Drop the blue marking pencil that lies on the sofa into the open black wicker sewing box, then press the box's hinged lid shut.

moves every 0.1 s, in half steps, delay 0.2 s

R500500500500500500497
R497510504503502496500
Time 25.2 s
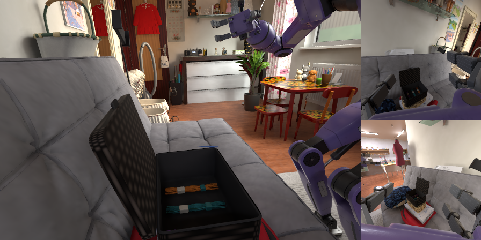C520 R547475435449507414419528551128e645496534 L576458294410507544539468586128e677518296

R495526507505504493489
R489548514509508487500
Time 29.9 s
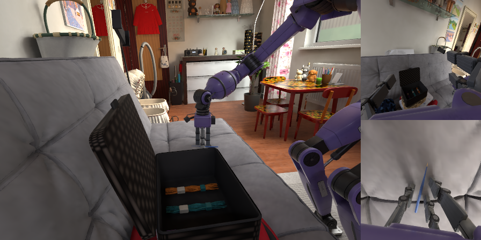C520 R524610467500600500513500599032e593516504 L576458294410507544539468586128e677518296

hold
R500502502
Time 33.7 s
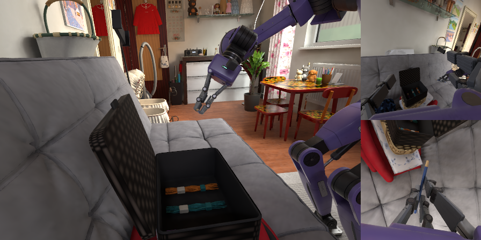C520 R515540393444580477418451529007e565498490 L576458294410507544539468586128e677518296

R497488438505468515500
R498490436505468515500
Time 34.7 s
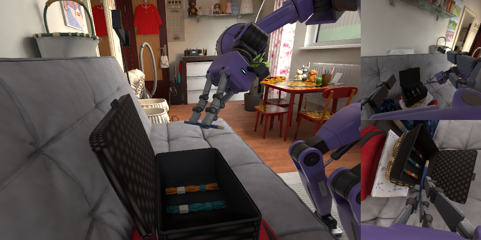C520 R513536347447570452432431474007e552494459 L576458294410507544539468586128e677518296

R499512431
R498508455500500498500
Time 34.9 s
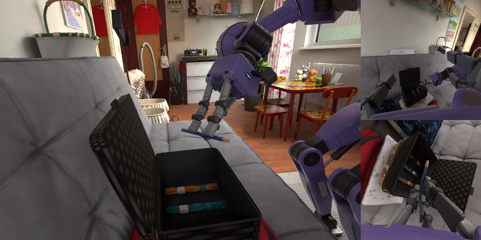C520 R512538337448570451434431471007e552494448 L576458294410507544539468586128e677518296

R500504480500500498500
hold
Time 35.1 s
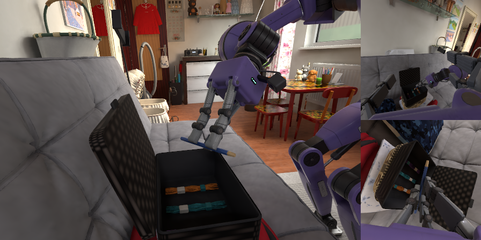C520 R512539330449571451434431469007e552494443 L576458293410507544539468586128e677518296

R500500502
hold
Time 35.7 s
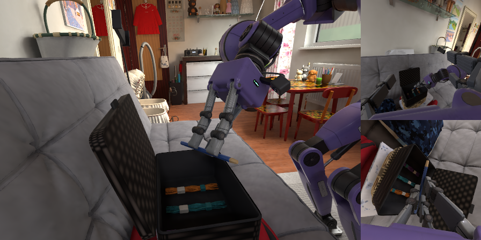C520 R512539328450571451433432469007e552494442 L576458294410507544539468586128e677518296

R483542495509500494500
R477562494514498488500
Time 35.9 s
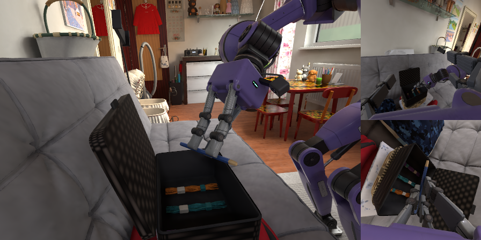C520 R511542328450573453433433468007e552493441 L576458294410507544539468586128e677518296

R474572495514498488500
R478572498512500490500
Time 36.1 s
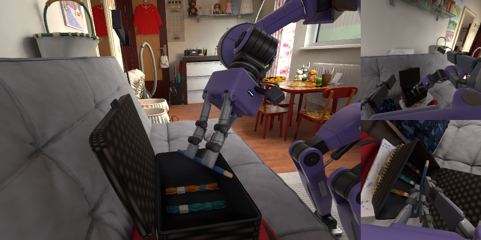C520 R508548327454577457430438464007e553493436 L576458294410507544539468586128e677518296

R486564499509500494500
R492548499507500497500
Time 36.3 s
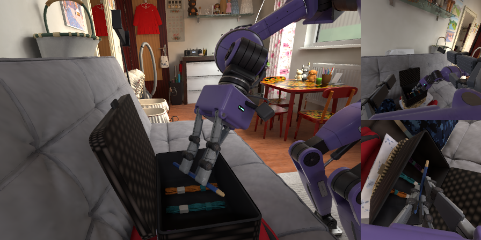C520 R505556327457581460428443461007e554494432 L576458294410507544539468586128e677518296

R496528501502500498517
R498510502500500498500
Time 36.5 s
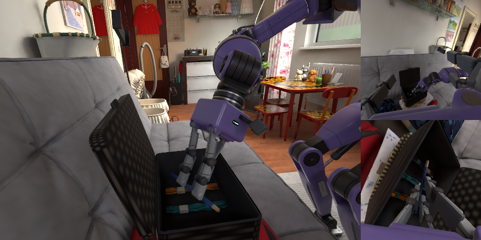C520 R504562327458583463427445459007e555495429 L576458294410507544539468586128e677518296

hold
hold
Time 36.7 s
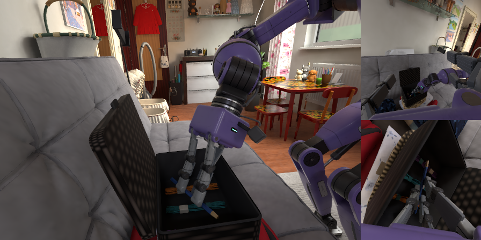C520 R504564327459583463427446459007e556495428 L576458294410507544539468586128e677518296

hold
R500500500
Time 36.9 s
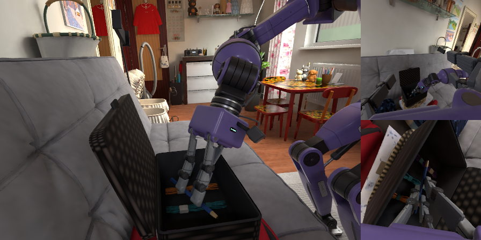C520 R504563327459583463427446459014e556495428 L576458294410507544539468586128e677518296

hold
hold
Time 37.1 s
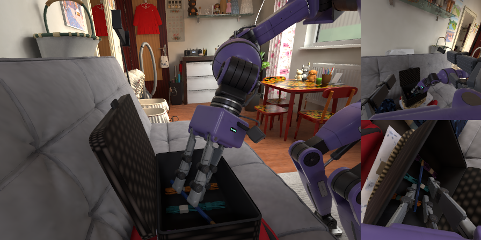C520 R504563327459583463427446459024e556495428 L576458294410507544539468586128e677518296

hold
hold
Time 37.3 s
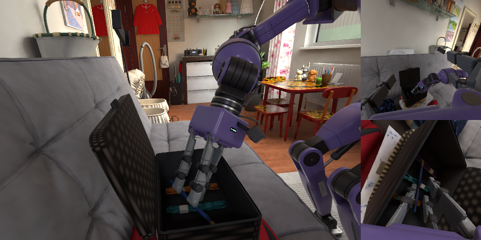C520 R504563327459583463427446459024e556495428 L576458294410507544539468586128e677518296

R504480501500502500504
R506458499498504498514
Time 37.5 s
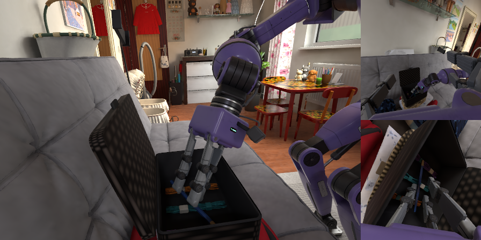C520 R504563327459583463427446459024e556495428 L576458294410507544539468586128e677518296

R506430499498506498500
R506412499499510496522
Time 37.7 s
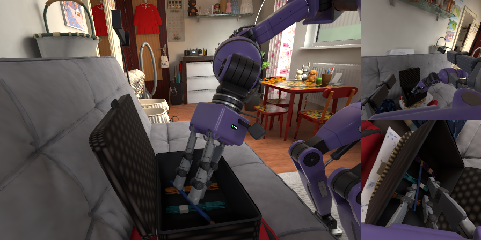C520 R505559327459583463426446461026e554493429 L576458294410507544539468586128e677518296

R493398497497514495500
R479394494495516493508
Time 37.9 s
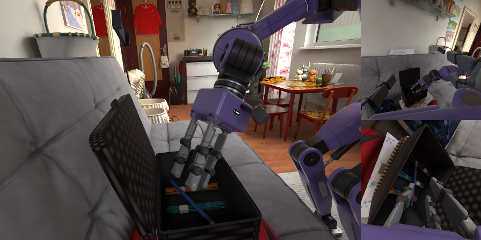C520 R506549327459583464424446464047e552490431 L576458294410507544540468586128e677518296

R467394490496518491500
R461398489495518493510
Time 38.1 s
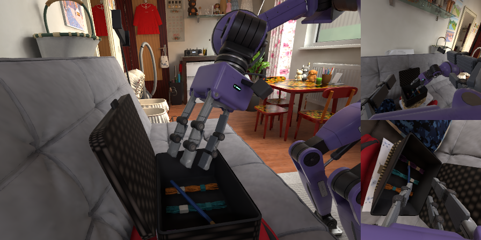C520 R503538326458584465421447469055e550484430 L576458294410507544540468586128e677518296

R459400488495518493500
R456402487495518493508
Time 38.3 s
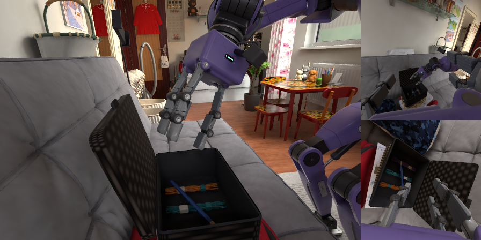C520 R499526325458584466417449476063e549478427 L576458294410507544539468586128e677518296

R441420487495516495500
R427450486497512495500
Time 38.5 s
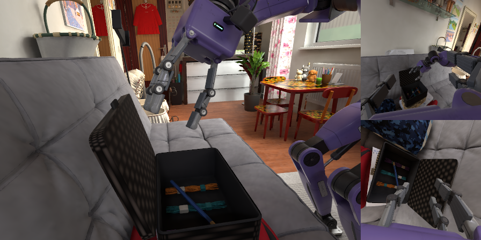C520 R494516324459585467414451483070e548472423 L576458294410507544539468586128e677518296

R421500487498506498500
R429544488500502500497
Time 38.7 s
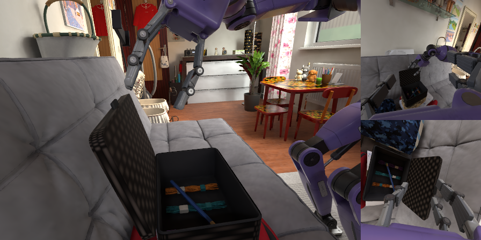C520 R487510322459586468412453488071e548466417 L576458294410507544539468586128e677518296

R468568496499502504500
R512564502499502508490
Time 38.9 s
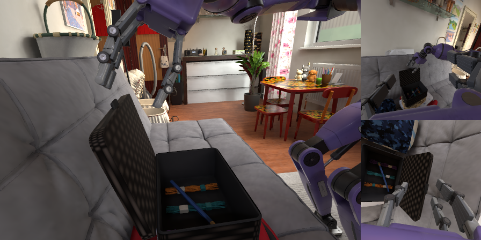C520 R479514321460586469412455488071e551464410 L576458294410507544539468586128e677518296

R543540508500500510500
R563510510498498512482
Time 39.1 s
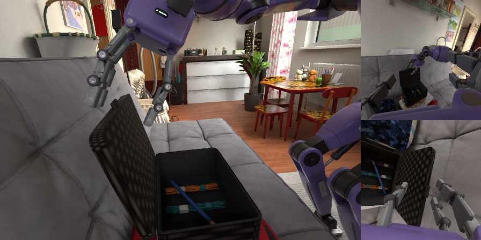C520 R479521321458585469413453489068e552469412 L576458293410507544539468586128e677518296

R577508511499500514500
R583512512499500516492e494542554
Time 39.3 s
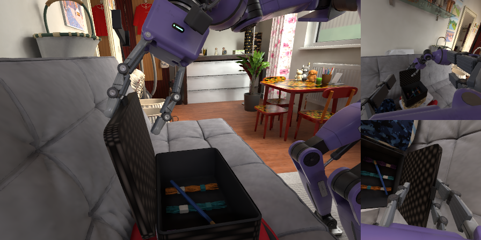C520 R486521322454582467415448489054e549472419 L576458294410507544540468586128e677518296

R584514510498500522500
R584514510497500528500
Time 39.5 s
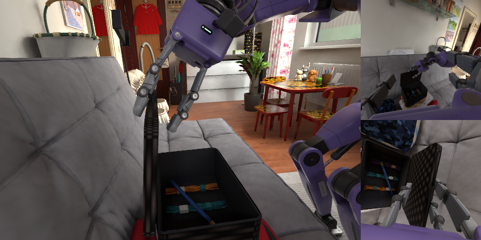C520 R495522323448579467419442490046e549477425 L576458294410507544540468586128e677518296

R582526509499502528500e504526519
R576542508501504525500e502502500
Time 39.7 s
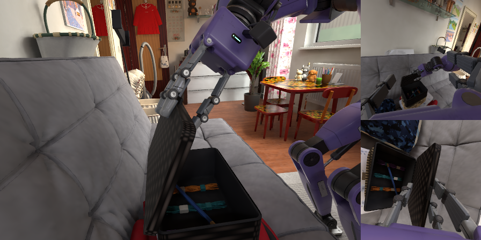C520 R504523325440572466426434491046e549481429 L576458294410507544540468586128e677518296

R566554506502504521500e499486484
R558558505503504519495e504490470
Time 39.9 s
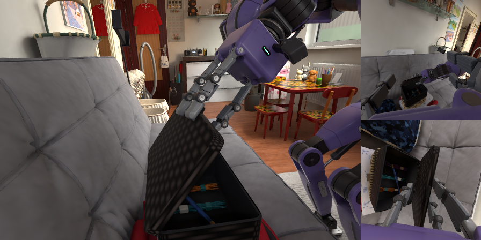C520 R512528326432566467432427492046e549482430 L576458294410507544540468586128e677518296

R550558505505506515500e507492461
R542552504504506513500e509482453
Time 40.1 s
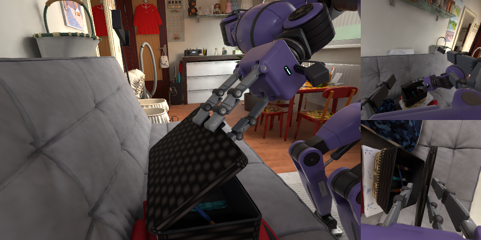C520 R519534326427561469438422492046e549481427 L576458294410507544539468586128e677518296

R530542504502504509500e507482463
R520532504e506492477
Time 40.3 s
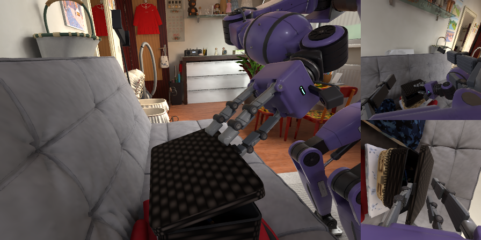C520 R524540327423557471442419493041e550479422 L576458294410507544539468586128e677518296

R510518502e504500491
Re500498498
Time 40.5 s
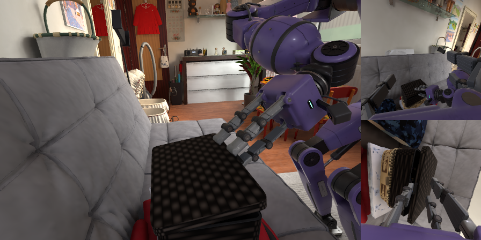C520 R526544327422556472444418493041e551478419 L576458294410507544539468586128e677518296

hold
hold
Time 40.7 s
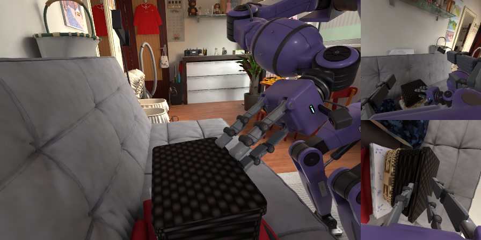C520 R526544327422556472443418493041e551478419 L576458294410507544539468586128e677518296

R500502500
R500504500e499492494
R500508500e498486489
